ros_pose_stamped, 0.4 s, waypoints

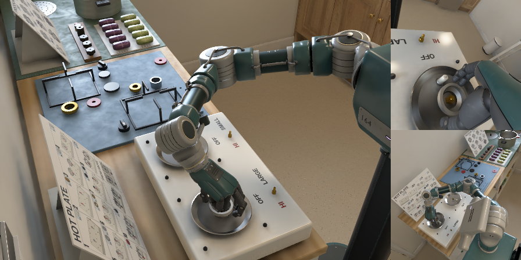R 491 -53 968, -1 0 -100, -61 80 0, 67, tips 15 6 124, 24 87 126, 7 87 125, -10 40 62, -21 40 58. Base. Camera 823 524 1767, -32 -69 -65, -90 43 -2
pose: {position: {x: 0.4915, y: -0.0528, z: 0.9676}, orientation: {x: 0.320, y: -0.947, z: -0.001, w: 0.005}}
gripper: {position: 0.0668}
thumb: {thumb_x: 0.0146, thumb_y: 0.0055, thumb_z: 0.1245}
index: {index_x: 0.0239, index_y: 0.0874, index_z: 0.1255}
middle: {middle_x: 0.0065, middle_y: 0.0874, middle_z: 0.1252}
ring: {ring_x: -0.0097, ring_y: 0.0396, ring_z: 0.0619}
little: {little_x: -0.0214, little_y: 0.0397, little_z: 0.0575}
base: {forward: 0.0000, left: 0.0000, turn_left: 0.000}

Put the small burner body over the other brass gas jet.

pose: {position: {x: 0.4891, y: -0.0574, z: 0.9927}, orientation: {x: 0.320, y: -0.947, z: 0.001, w: 0.003}}
gripper: {position: 0.0670}
thumb: {thumb_x: 0.0146, thumb_y: 0.0056, thumb_z: 0.1245}
index: {index_x: 0.0239, index_y: 0.0873, index_z: 0.1255}
middle: {middle_x: 0.0065, middle_y: 0.0860, middle_z: 0.1252}
ring: {ring_x: -0.0097, ring_y: 0.0398, ring_z: 0.0651}
little: {little_x: -0.0214, little_y: 0.0399, little_z: 0.0591}
base: {forward: -0.0002, left: -0.0005, turn_left: 0.000}
